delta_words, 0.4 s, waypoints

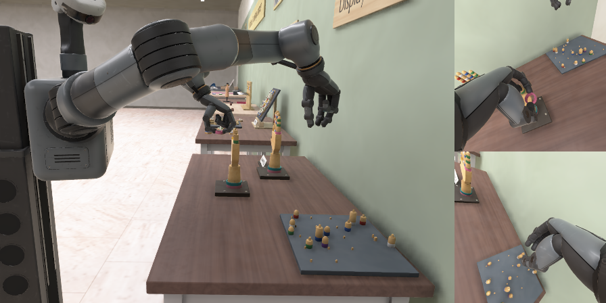R 235 114 854, 0 100 1, 81 0 59, 22, tips 17 27 123, 25 66 125, 6 66 124, -13 40 67. L -20 196 1080, 1 98 -21, -100 -1 -8, 9, tips 16 -28 107, 25 -63 109, 6 -45 64, -13 -42 57. Base. Camera 1156, 1 23 97, 100 -3 0

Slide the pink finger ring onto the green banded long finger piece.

R right 0t500499500i500500500m500500500r500500500 L right 51 up 16 away 28 ccw 10 close 9t501495498i500507496m500500500r500501500 B500500500
